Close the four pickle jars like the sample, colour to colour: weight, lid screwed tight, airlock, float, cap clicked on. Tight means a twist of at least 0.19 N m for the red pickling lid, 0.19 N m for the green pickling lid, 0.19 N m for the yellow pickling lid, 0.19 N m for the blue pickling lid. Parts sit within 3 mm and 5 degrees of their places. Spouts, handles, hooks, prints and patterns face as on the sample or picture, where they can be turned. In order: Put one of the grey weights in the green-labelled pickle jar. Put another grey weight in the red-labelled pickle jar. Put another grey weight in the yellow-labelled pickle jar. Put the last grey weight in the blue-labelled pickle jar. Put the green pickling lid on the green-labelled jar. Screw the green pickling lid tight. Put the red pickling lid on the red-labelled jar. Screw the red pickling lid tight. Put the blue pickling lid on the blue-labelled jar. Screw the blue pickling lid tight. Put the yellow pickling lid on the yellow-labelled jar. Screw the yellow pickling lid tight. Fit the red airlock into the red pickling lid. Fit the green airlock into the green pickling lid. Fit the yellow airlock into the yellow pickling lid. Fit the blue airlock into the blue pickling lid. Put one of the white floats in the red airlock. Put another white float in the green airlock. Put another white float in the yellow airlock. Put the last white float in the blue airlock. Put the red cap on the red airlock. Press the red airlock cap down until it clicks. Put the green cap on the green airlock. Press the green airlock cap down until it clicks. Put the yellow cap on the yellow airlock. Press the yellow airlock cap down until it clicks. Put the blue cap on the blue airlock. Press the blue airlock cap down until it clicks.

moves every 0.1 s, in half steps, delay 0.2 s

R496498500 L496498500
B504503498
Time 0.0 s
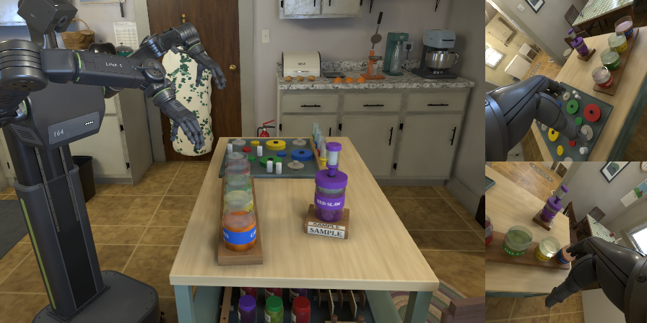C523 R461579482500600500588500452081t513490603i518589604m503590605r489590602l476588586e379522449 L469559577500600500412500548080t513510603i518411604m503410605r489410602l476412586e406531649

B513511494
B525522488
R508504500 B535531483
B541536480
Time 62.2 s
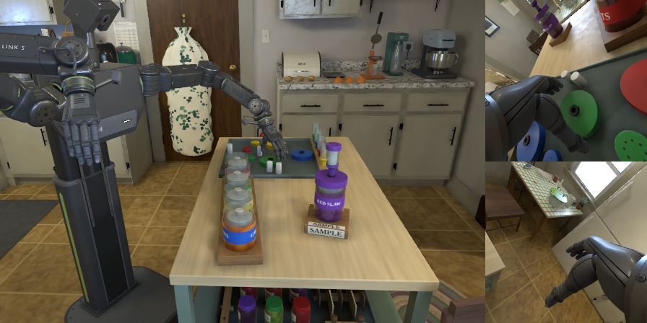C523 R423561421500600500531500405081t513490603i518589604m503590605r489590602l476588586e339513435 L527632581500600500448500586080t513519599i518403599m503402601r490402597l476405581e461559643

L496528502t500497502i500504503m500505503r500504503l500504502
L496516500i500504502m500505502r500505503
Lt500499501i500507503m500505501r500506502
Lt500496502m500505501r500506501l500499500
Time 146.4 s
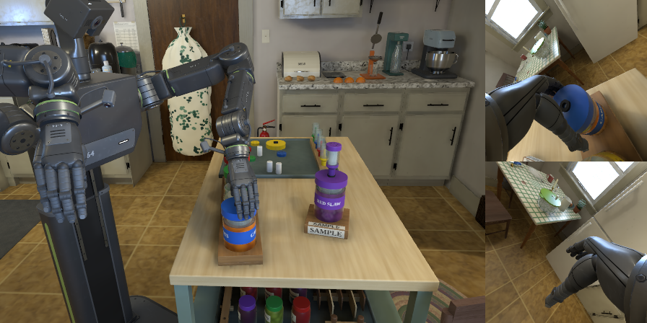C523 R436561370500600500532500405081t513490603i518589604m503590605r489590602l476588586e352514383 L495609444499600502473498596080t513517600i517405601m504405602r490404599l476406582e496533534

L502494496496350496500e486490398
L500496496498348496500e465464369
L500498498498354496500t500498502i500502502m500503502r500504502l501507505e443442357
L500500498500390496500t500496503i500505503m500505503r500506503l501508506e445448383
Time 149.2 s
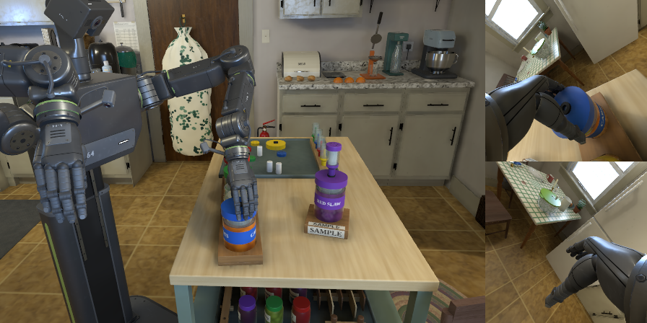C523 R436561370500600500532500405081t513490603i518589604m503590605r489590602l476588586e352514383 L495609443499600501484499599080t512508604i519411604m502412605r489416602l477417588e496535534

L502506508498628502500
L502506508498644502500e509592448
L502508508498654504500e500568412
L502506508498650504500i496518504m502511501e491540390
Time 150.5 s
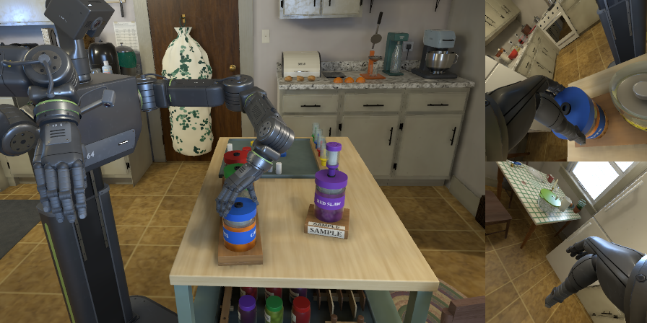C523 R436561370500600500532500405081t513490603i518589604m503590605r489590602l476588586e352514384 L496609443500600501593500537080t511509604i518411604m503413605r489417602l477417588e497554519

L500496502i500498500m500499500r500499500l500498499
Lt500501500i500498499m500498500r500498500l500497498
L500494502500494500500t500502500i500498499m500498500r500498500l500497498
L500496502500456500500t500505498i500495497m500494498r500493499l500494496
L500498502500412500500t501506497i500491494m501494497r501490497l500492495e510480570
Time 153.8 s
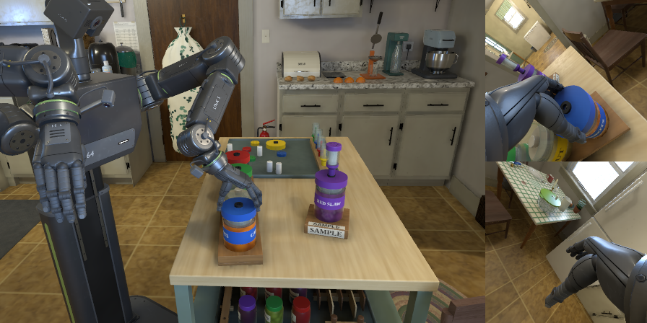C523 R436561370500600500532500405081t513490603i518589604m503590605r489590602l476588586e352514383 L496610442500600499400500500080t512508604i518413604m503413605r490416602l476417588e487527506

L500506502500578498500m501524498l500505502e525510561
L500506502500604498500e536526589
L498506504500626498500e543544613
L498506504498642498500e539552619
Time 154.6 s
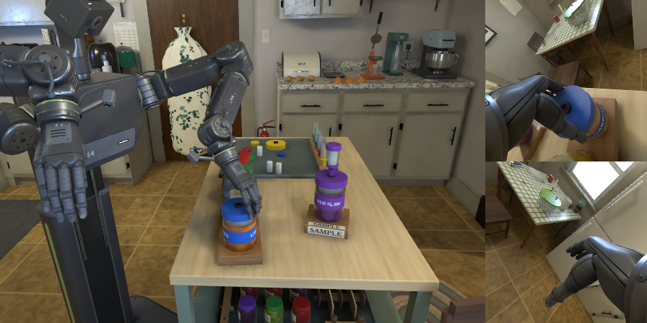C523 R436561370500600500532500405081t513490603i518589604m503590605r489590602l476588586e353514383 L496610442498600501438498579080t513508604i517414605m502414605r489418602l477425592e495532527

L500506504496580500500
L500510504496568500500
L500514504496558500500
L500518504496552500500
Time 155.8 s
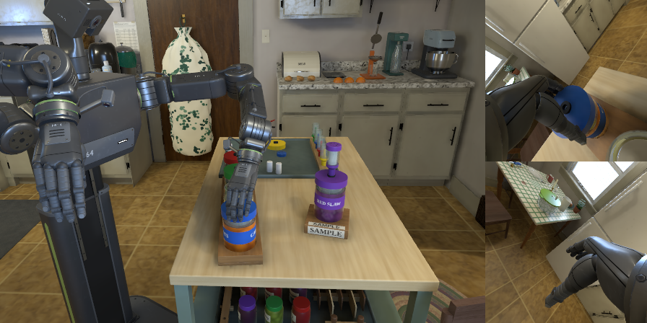C523 R436561370500600500532500405081t513490603i518589604m503590605r489590602l476588586e353514383 L496611443500600501539499592080t512509604i517414605m502414605r489418602l477424591e499550534

L500520506500546502500e499530472
L500522506500548502500e499526470
L500522506498548502500e499522468
L500522506498548502500
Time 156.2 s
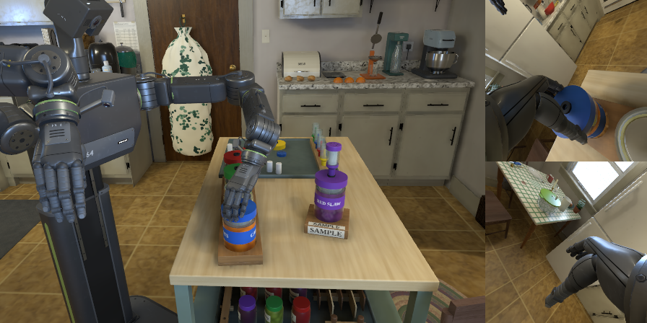C523 R436561370500600500532500405081t513490603i518589604m503590605r489590602l476588586e353514383 L496611443500600501560499580080t514509604i517414605m502414605r489418602l477423591e499554531

L500520506500548502500
L500522506500548502500e495514460
L500522506500546502500
L500520506500534502500
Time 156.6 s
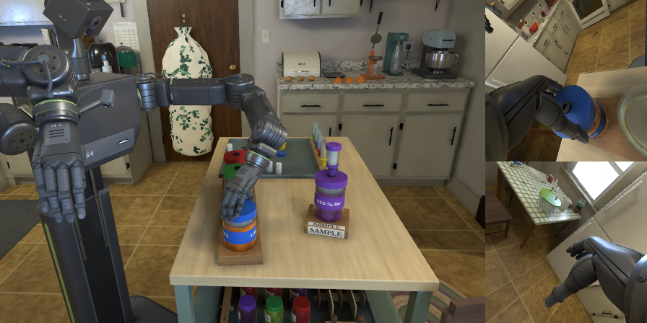C523 R436561370500600500532500405081t513490603i518589604m503590605r489590602l476588586e353514383 L496611443500600500577499564080t516509604i516413605m501415605r488419603l477423591e499555526

hold
hold
Lt499441493r501506500
hold
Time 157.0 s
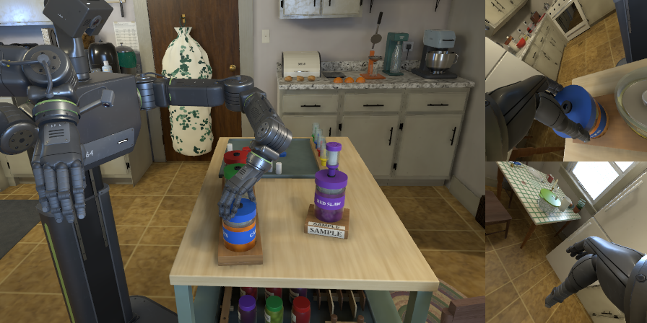C523 R436561370500600500532500405081t513490603i518589604m503590605r489590602l476588586e353514383 L496611442500600501587499549080t518509604i516413605m501415605r488419603l477423591e498555521

hold
L500510508t498469502i501516503m501511500r501503500l500499500
L500502508t499500500i500501500m500501500r500500501l500499500
Lt500501500i500499500m500499500r500499500
L500500506t500501500i500499500m500498500r500498500l500499499
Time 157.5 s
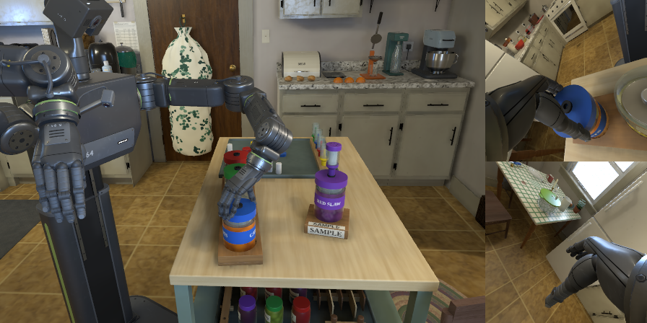C523 R436561370500600500532500405081t513490603i518589604m503590605r489590602l476588586e353514383 L496611443500600501588499548080t519509604i516413604m501415605r488419602l477423591e498555521

L500500506t500501500i500499500m500498500r500498500l500498499
Lt500501499m500498500r500497500l500496499
Lt497507496i501496497m501492497r501488497l499489495
Lt495506497i502495497m502491497r501488497l499484491
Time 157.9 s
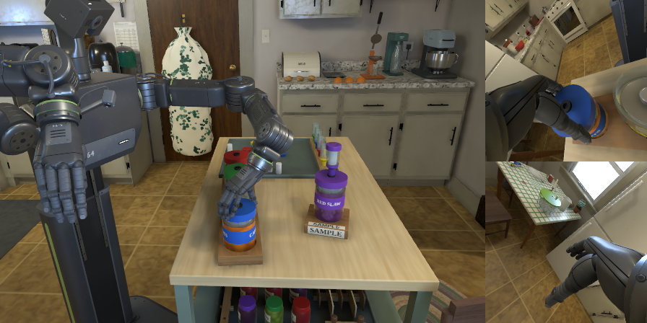C523 R436561370500600500532500405081t513490603i518589604m503590605r489590602l476588586e352514383 L496611443499600501588500547080t519511603i515408603m500411604r488416602l477423591e498556521

Li503495496m502494498r501491497l500488493
Lt498501499i503496496m502499499
L498496502i502499498m501501500l500497498
L498480502i500501500
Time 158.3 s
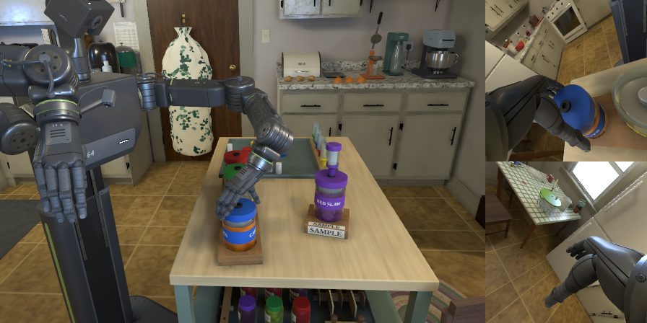C523 R436561370500600500532500405081t513490603i518589604m503590605r489590602l476588586e352514383 L496611443499600501588500547080t515517600i517404601m502403602r489405599l476408583e498556521

L500462506t498500500i499500500m500499499r500498498l500497498
L509442522500492500500t498494501i499505502m500502500
L521434540500482500500t498502499i500499500m500498499
L531444561500470500500e504468578
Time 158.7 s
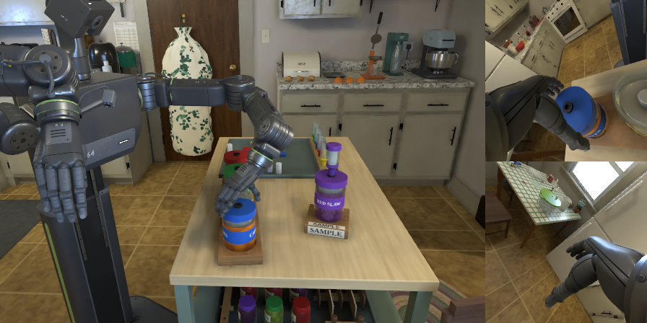C523 R436561370500600500532500405081t513490603i518589604m503590605r489590602l476588586e352514383 L496608443500600501588500547080t514516600i518404600m503404601r489403598l476406581e498555522

L542462575500460500500e502474592
L546482587500454500500e498480602
L550494593500450500500
L556504603500448500500
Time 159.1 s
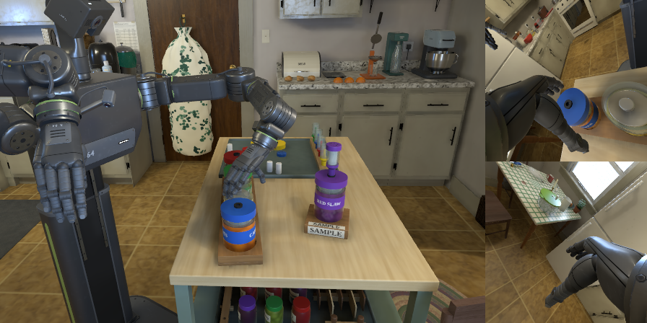C523 R436561370500600500532500405081t513490603i518589604m503590605r489590602l476588586e352514383 L501600452500600501580500560080t512518599i518403600m503403601r489402597l477405581e499550531

L561510611500448500500
L567512620500448500500
L569514624500448498500e467508613
L571516628500446498500e464508603
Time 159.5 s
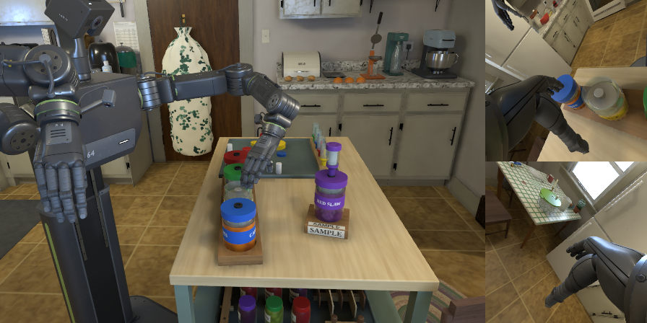C523 R436561370500600500532500405081t513490603i518589604m503590605r489590602l476588586e352514383 L510600467500600500561500579080t512518599i518403600m503402601r489402597l477405581e497549549

L571518628500446498500e458508599
L569518628500446500500e458512589
L569518628502448500500e456512581
L567516630502448500500
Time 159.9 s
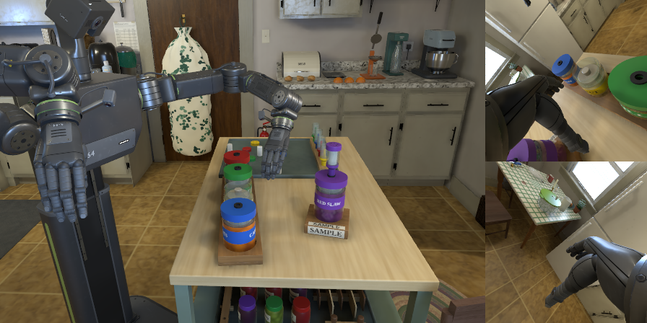C523 R436561371500600500532500405081t513490603i518589604m503590605r489590602l476588586e352514383 L523603488500600500533500594080t512518599i518403600m503402601r489402597l477405581e491551570

L563518631502448500500
L557518631502448500500
L553518633500448498500
L547518633500448498500
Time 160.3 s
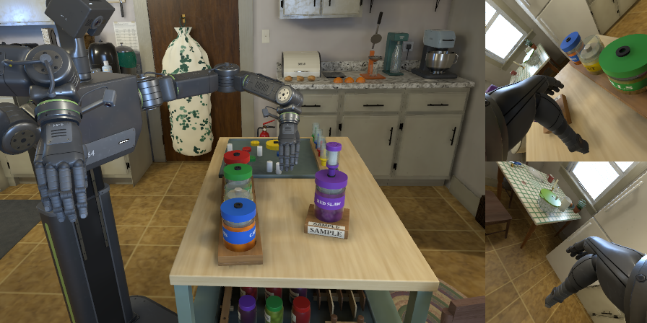C523 R437561371500600500532500405081t513490603i518589604m503590605r489590602l476588586e352514383 L532606505500600500509500600080t512518599i518403600m503402601r489402597l477405581e485553578

L541518635500446498500
L535516633502446500500
L529516635502446500500
L525518635502448500500
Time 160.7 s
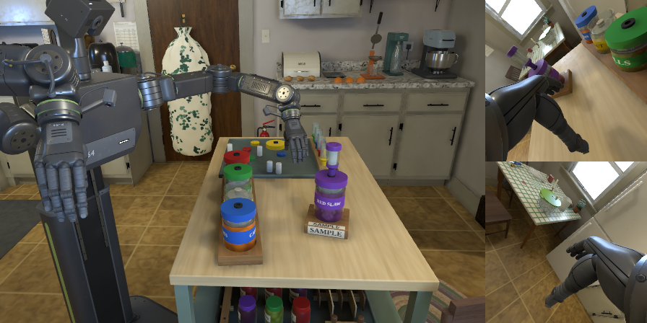C523 R437561371500600500532500405081t513490603i518589604m503590605r489590602l476588586e352514383 L540609525500600500481500598080t512518599i518403600m503402601r489402597l477405581e478555588

L519518638502448498500
L513518638500448498500
L509518638500446498500e445512535
L503518640500446500500e445514533
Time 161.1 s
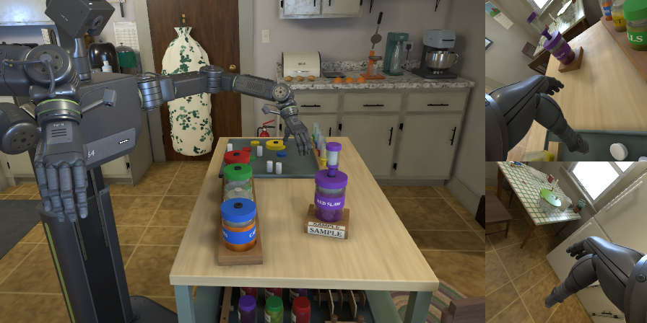C523 R437561371500600500532500405081t513490603i518589604m503590605r489590602l476588586e353514383 L545612548500600500452500588080t512518599i518403600m503402601r489402597l477405581e467557597

L497518640502446500500e445516531
L491518642502448500500
L485520640502448500500
L481520642500448498500
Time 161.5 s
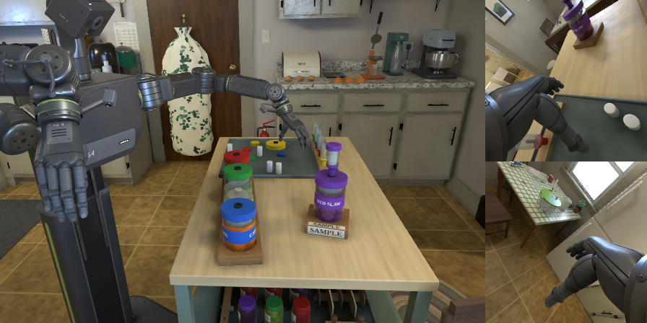C523 R437561371500600500532500405081t513490603i518589604m503590605r489590602l476588586e353514383 L546615567500600500432500573080t512518599i518403600m503402601r489402597l477405581e461559601

L477520643500448500500
L475518645500446498500
L473518643502446500500
L473518637502446500500
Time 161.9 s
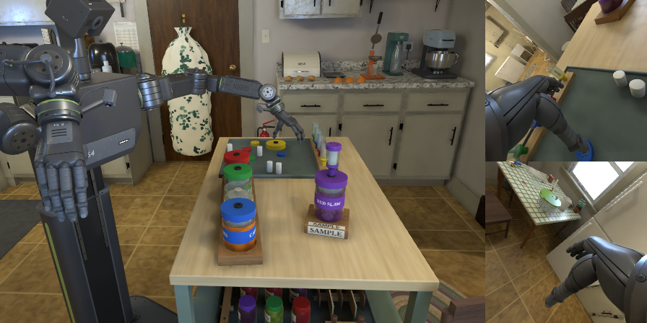C523 R437561371500600500532500405081t513490603i518589604m503590605r489590602l476588586e353514383 L543618592500600500413500549080t512518599i518403600m503402601r489402597l477405581e451561606

L475518629502448500500
L479518615502448500500e482506506
L481518606502450500500e488506504
L480522602502456500500e492508500
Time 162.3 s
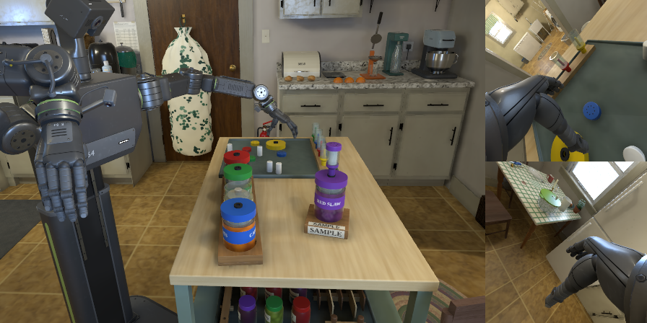C523 R437561371500600500532500405081t513490603i518589604m503590605r489590602l476588586e353514383 L540621610500600500403500526080t512518599i518403600m503402601r489402597l477405581e447560607

L480526598500464498500e500506498
L484536576500476498500e510510496
L489540548502486498500e514512496
L493530524502492500500
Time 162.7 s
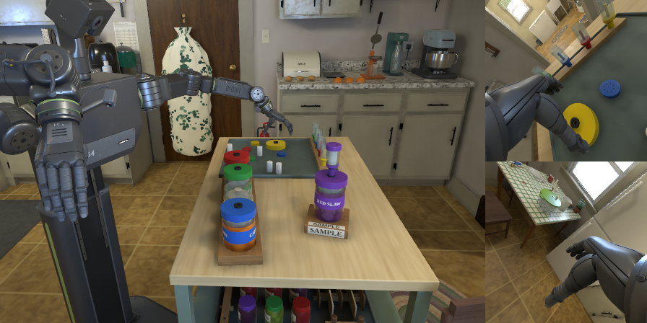C523 R437561371500600500532500405081t513490603i518589604m503590605r489590602l476588586e353514383 L538625625500600500400500503080t512518599i518403600m503402601r489402597l477405581e446562608

L496516510
hold
hold
hold
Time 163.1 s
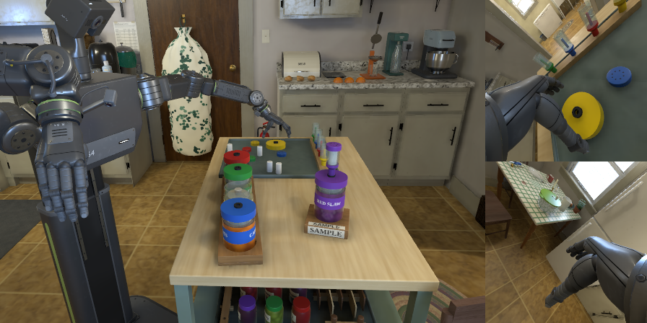C523 R437561371500600500532500405081t513490603i518589604m503590605r489590602l476588586e353514383 L537629630500600500400500499080t512518599i518403600m503402601r489402597l477405581e448563607

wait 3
L496498496
hold
hold
L496498498
hold
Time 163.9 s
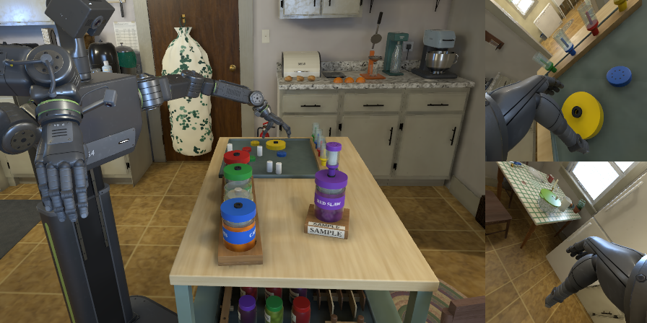C523 R437561371500600500532500405081t513490603i518589604m503590605r489590602l476588586e353514383 L537630630500600501400500498080t512518599i518403600m503402601r489402597l477405581e448563607

hold
L496506498
L496514496
L496526496
L496534496t500496502i500502502m500503502r501501501l500508505
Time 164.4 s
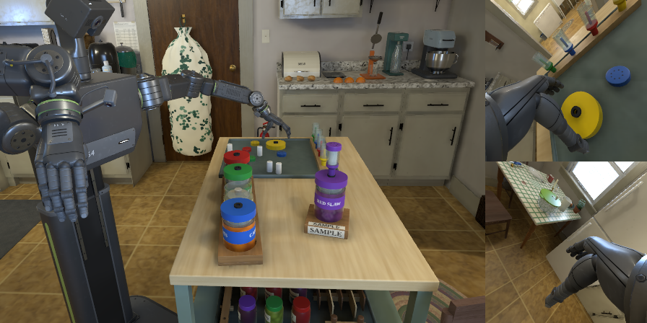C523 R437561371500600500532500405081t513490603i518589604m503590605r489590602l476588586e353514383 L537630630500600501400500498080t512518599i518403600m503402601r489402597l477405581e447563607

L496538498t500494503i500505503m500505503r501503503l500509506
L496538500i500506504l500508505
L498526500i500508504m500505503r500505503l500504502
L498514500t500496502m500505502r500506503l500505502
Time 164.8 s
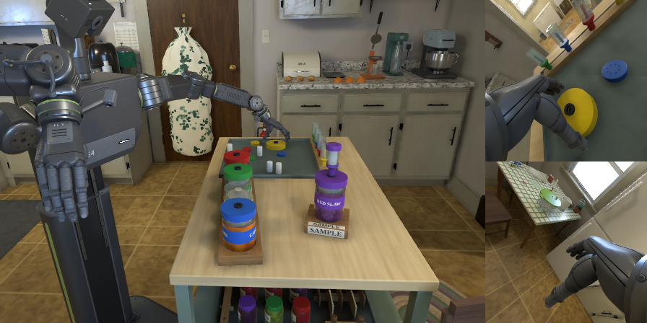C523 R437561371500600500532500405081t513490603i518589604m503590605r489590602l476588586e353514383 L537636629500600501400500498080t512514602i518407602m503406603r490404599l477416588e449565606

Li500506502m500505502r500506502l499505502
Lt500501499i500501500m500505500r500506501l499505502
Lm500505500r500505500l499505501
Li500499500m500505500r500505500l500505500
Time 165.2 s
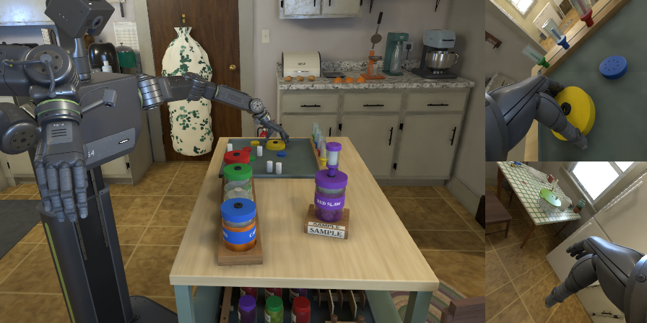C523 R437561371500600500532500405081t513490603i518589604m503590605r489590602l476588586e353514383 L537638629500600501400500498080t512513602i518411604m503412605r490410602l477424591e450566606

Lm500505500r500505500l500503500
Lt501500500m500505500r500505500l499500499
Lt500497501i500503501m501500500l499487496
Lt499491503i500505502
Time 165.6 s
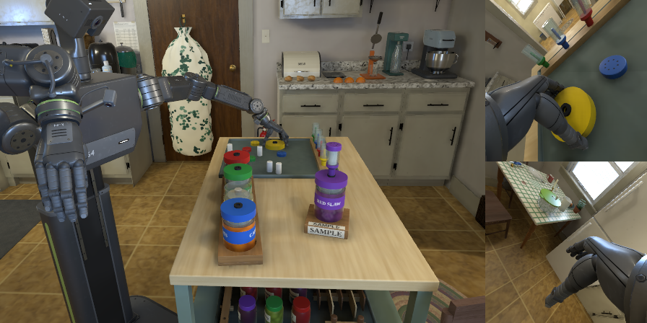C523 R437561371500600500532500405081t513490603i518589604m503590605r489590602l476588586e353514383 L537638629500600501400500498080t513515601i518411604m503417605r490417602l478431593e450566606

Lt499488503i500506502m500501500
Lt499490503l500496498
L498496500i499507502m500505500r500503501l500499500
L498482500m500506501
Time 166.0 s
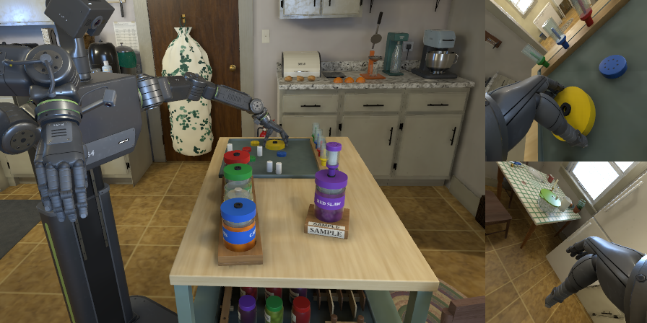C523 R437561371500600500532500405081t513490603i518589604m503590605r489590602l476588586e353514383 L537638629500600501400500498080t513511602i518412605m503415605r490418602l477419590e450566606

L498460498
L500424492
L504392482i499505501r500501500l500499500
L511372464
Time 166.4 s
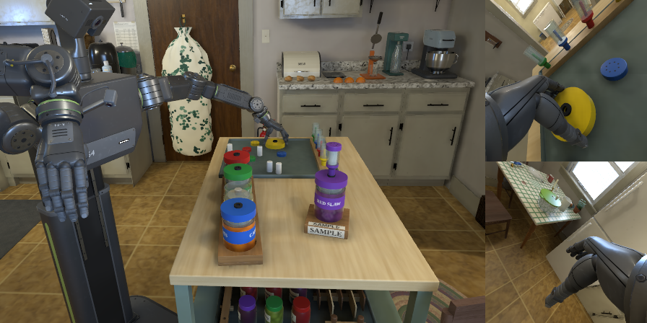C523 R437561371500600500532500405081t513490603i518589604m503590605r489590602l476588586e353514383 L537635629500600501400500498080t513512602i518413605m503416605r490419603l477419589e449565606

L519368444
L528380417t498492502r501502500l500501500
L536400397
L541426377e520486496
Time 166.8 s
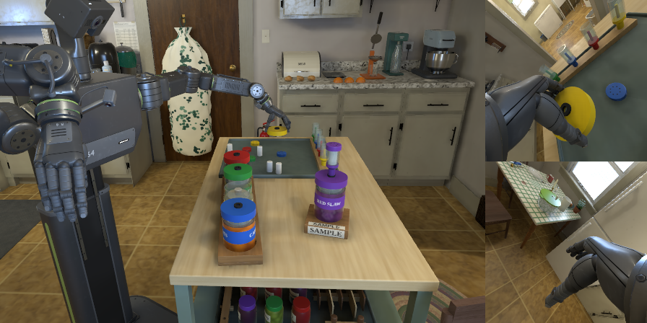C523 R436561371500600500532500405081t513490603i518589604m503590605r489590602l476588586e353514383 L539618624500600501400500498080t513512602i518414605m503416606r489419602l477419590e445559608

L545448365
L547466357
L546474353
L544480351
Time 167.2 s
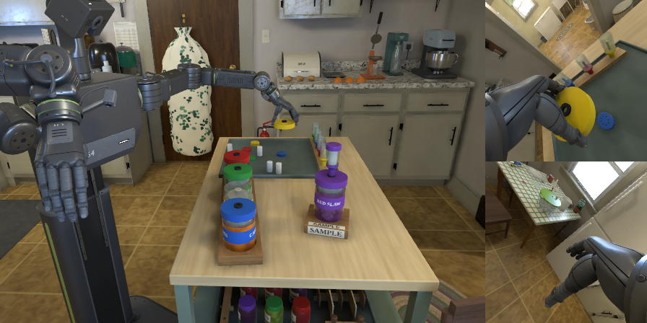C523 R437561371500600500532500405081t513490603i518589604m503590605r489590602l476588586e353514383 L545606605499600501400499498080t512512602i518414605m503416606r490419602l477422591e447555608

L540480351
L538482349498500498500
L534482349
L532482347
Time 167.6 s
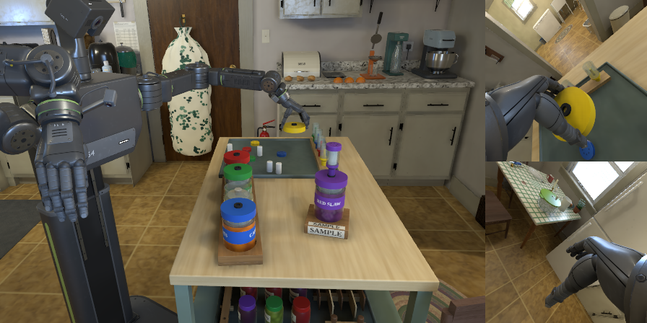C523 R437561371500600500532500405081t513490603i518589604m503590605r489590602l476588586e353514383 L553603580499600501400499498080t512512602i518414605m503416606r490419602l477422591e458555603

L528482347
L522482347
L518482346
L512482346
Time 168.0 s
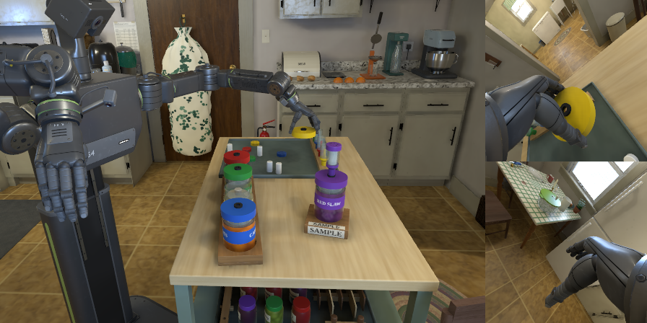C523 R437561371500600500532500405081t513490603i518589604m503590605r489590602l476588586e353514383 L557601560500600500400500498080t512512602i518414605m503416606r490419602l477422591e466556598

L506480346
L500480346e572498424
L494480344e568496420
L486480344e564494414
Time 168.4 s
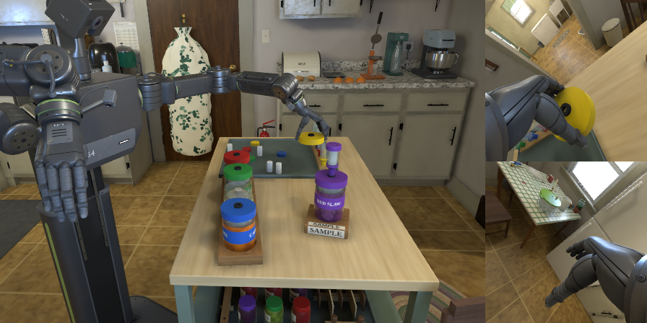C523 R437561371500600500532500405081t513490603i518589604m503590605r489590602l476588586e353514383 L560598534500600500400500498080t512512602i518414605m503416606r490419602l477422590e480557585

L478482346e562494410
Re500500500 L468482349498502500500e554482411
L454482353e546464411
L437480359e536450419
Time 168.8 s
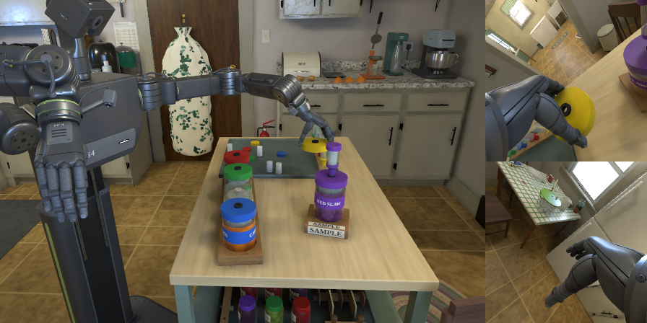C523 R437561371500600500532500405081t513490603i518589604m503590605r489590602l476588586e352514383 L557596510500600500400500498080t512512602i518414605m503416606r490419602l477421590e489556572

L417478372e528438423
L397478388e518432434
L382480405e509420442
L370482423e501414446
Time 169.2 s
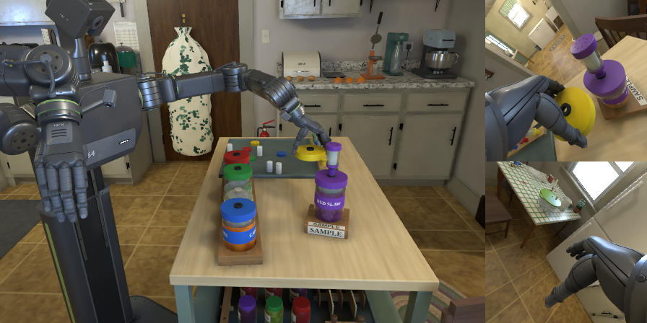C523 R437561370500600500532500405081t513490603i518589604m503590605r489590602l476588586e352514383 L548594491500600500400500499080t512512602i518414605m503416606r490419602l477421590e493550563

L360484437e493406448
L353486450e485402450
L349492458t499493501e481404444
L349504464e478408434
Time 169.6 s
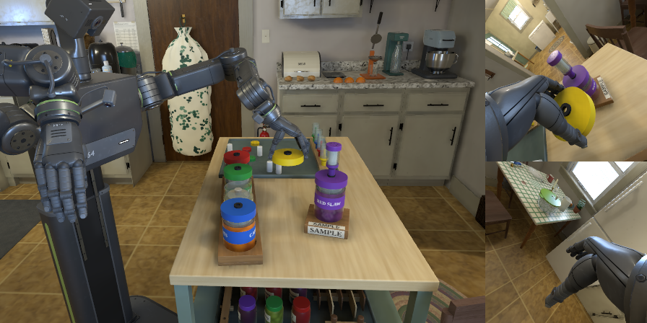C523 R436561370500600500532500405081t513490603i518589604m503590605r489590602l476588586e352514383 L529591479501600500400501499080t512512602i518414605m503416606r490419602l477421590e494538555

L353518467e474410421
L369546471e472418405
L393568479e478444399
L430576488e490476416
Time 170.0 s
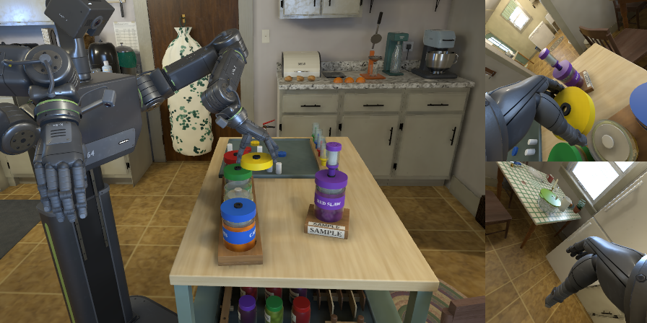C523 R436561370500600500532500405081t513490603i518589604m503590605r489590602l476588586e352514383 L507592473501600499400501499080t512511602i518414605m503415605r490418602l477421590e491524546

L460568495
L482546500
hold
hold
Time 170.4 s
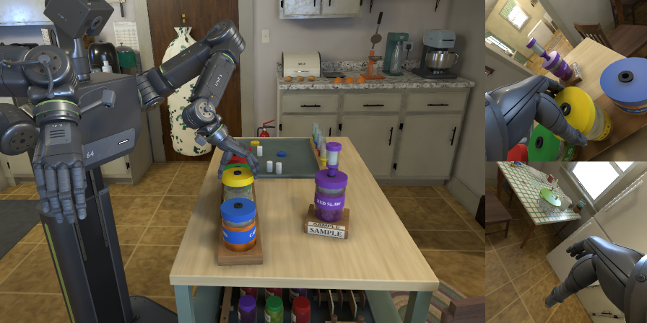C523 R436561370500600500532500405081t513490603i518589604m503590605r489590602l476588586e352514383 L496602471501600500400501499080t512511602i518414605m503415605r490418602l477421590e488517533

L498502502
hold
hold
hold
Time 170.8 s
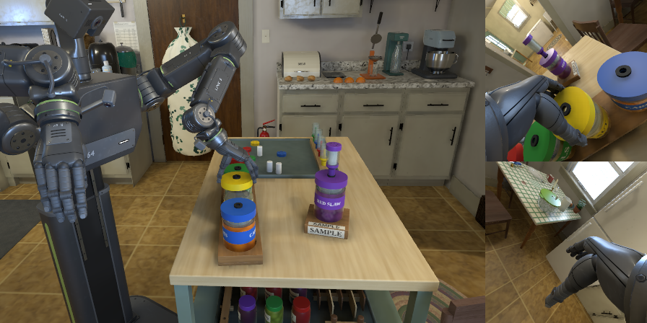C523 R436561370500600500532500405081t513490603i518589604m503590605r489590602l476588586e352514383 L495605471500600500400500499080t512511602i518414605m503415605r490418602l477421590e489518531

hold
L500500504
hold
L500500504
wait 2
L502502502504500502500
L502506502506500502500
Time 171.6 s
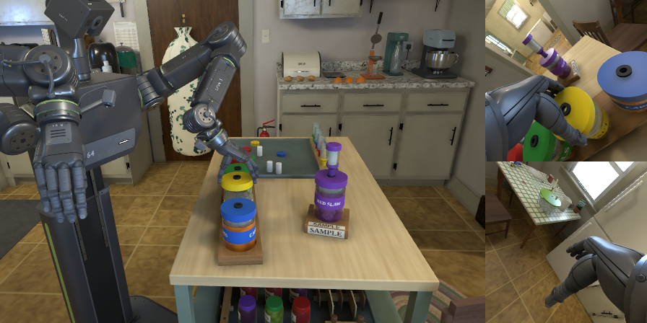C523 R436561370500600500532500405081t513490603i518589604m503590605r489590602l476588586e352514383 L496605471500600500400500499080t512511602i518414605m503415605r490418602l477421590e489519531

L502512502506500502500
L502518502
L500520502
L500520502
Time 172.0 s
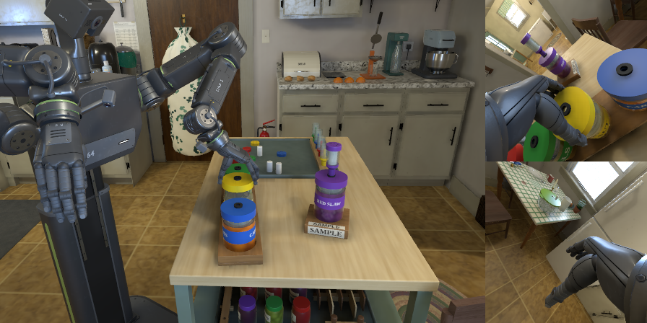C523 R436561370500600500532500405081t513490603i518589604m503590605r489590602l476588586e352514383 L496606471499600502400499499080t512511602i518414605m503415605r490418602l477421590e489519530

L500514502498500498500
L498508504494500498500
Lt497494501i500506502m501505500r500501500
hold
